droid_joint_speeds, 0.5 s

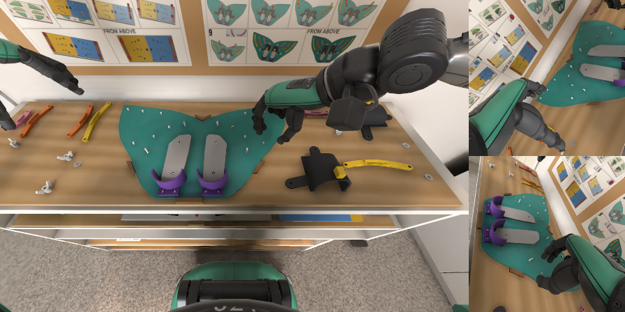R joints 106 66 -87 135 83 -55 20, 421 -79 122, 5 6 -100, 61 79 7, 32, tips 15 23 125, 23 70 126, 6 70 125, -10 40 66, -21 39 59. L joints 26 61 24 121 85 -100 -6, 429 348 191, 0 0 -100, -85 53 0, 96, tips 15 12 123, 21 -106 124, 4 -106 125, -13 -107 122, -28 -104 102. Torso joints 180. Base. Head 0 43. Camera 170 0 393, 58 0 -82, 0 -100 0

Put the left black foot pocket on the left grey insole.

[-0.14, 0.52, 0.14, -0.09, 0.96, -0.18, -1.56, 0.66, 0.000, 0.000, 0.000, 0.000, 0.000, 0.000, 0.000, 0.000, 0.000, 0.000, 0.000, 0.000, 0.000, 0.000, 0.000, 0.00, 0.00, 0.00, 0.00, 0.00, 0.00, 0.00, 0.00, 0.000, 0.000, 0.000, 0.000, 0.000, 0.000, 0.000, 0.000, 0.000, 0.000, 0.000, 0.000, 0.000, 0.000, 0.000, 0.000, 0.000, 0.000, 0.000, 0.00, 0.00]
